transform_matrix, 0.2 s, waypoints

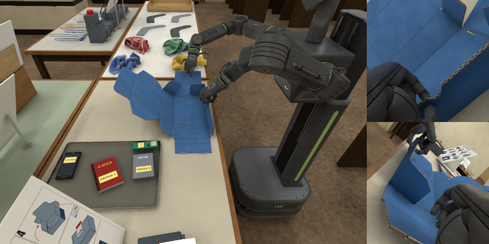R 519 -229 62, 12 24 -96, 19 95 26, 26, tips 14 13 91, 13 66 92, 5 37 62, -8 33 55, -18 33 50. L 461 23 55, 1 0 -100, -100 1 -1, 0, tips 15 -30 89, 16 -42 91, 5 -38 52, -8 -35 48, -18 -34 43. Base. Camera 596 844 642, -2 -76 -65, -100 2 1
right matrix: -0.975 0.187 0.116 0.519 0.210 0.948 0.239 -0.229 -0.065 0.258 -0.964 0.062; gripper: 0.026; thumb: 0.014 0.013 0.091; index: 0.013 0.066 0.092; middle: 0.005 0.037 0.062; ring: -0.008 0.033 0.055; little: -0.018 0.033 0.050
left matrix: -0.008 -1.000 0.013 0.461 -1.000 0.008 -0.001 0.023 0.001 -0.013 -1.000 0.055; gripper: 0.000; thumb: 0.015 -0.030 0.089; index: 0.016 -0.042 0.091; middle: 0.005 -0.038 0.052; ring: -0.008 -0.035 0.048; little: -0.018 -0.034 0.043
base: 0.000 0.000 0.000

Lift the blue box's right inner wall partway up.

right matrix: -0.976 0.187 0.115 0.521 0.210 0.948 0.240 -0.202 -0.064 0.258 -0.964 0.100; gripper: 0.025; thumb: 0.014 0.014 0.090; middle: 0.005 0.037 0.063
left matrix: -0.008 -1.000 0.012 0.461 -1.000 0.008 0.002 0.023 -0.003 -0.012 -1.000 0.049; thumb: 0.017 -0.043 0.083; index: 0.019 -0.030 0.082; ring: -0.008 -0.035 0.047
